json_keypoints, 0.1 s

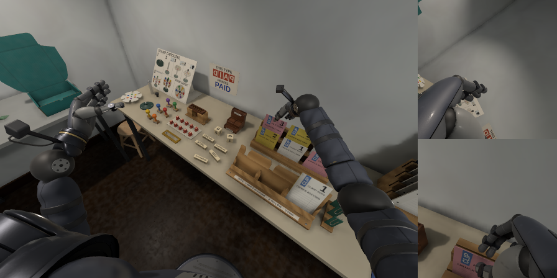R 771 -131 204, 18 34 -92, 92 -39 3, 13, tips 15 33 124, 23 61 125, 7 61 125, -10 40 66, -22 39 59. L 431 404 438, 83 -53 16, -51 -85 -13, 96, tips 15 12 123, 21 -106 124, 4 -106 125, -13 -107 122, -28 -104 102. Camera 127 22 682, 65 19 -74, 28 -96 0
{"right": {"points": [749.7, -171.9, 314.9, 755.5, -124.3, 203.6, 786.2, -137.4, 204.6], "thumb": [15.3, 32.8, 124.4], "index": [23.5, 61.2, 125.2], "middle": [6.6, 61.3, 125.3], "ring": [-10.0, 40.5, 66.1], "little": [-21.6, 39.2, 59.2]}, "left": {"points": [330.5, 467.5, 418.5, 401.1, 355.1, 430.6, 460.2, 453.7, 445.8], "thumb": [15.0, 12.0, 123.1], "index": [21.1, -105.6, 124.2], "middle": [4.0, -106.2, 125.3], "ring": [-12.6, -106.9, 121.5], "little": [-28.1, -104.4, 102.2]}}

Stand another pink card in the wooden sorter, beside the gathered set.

{"right": {"points": [749.7, -172.9, 303.6, 755.9, -125.1, 192.5, 786.8, -138.4, 193.5], "thumb": [15.4, 32.6, 124.4], "index": [23.5, 60.9, 125.2], "middle": [6.6, 60.9, 125.2], "ring": [-9.8, 40.6, 65.7], "little": [-21.3, 38.9, 59.6]}, "left": {"points": [330.4, 467.6, 418.5, 400.9, 355.2, 430.5, 460.1, 453.8, 445.7]}}
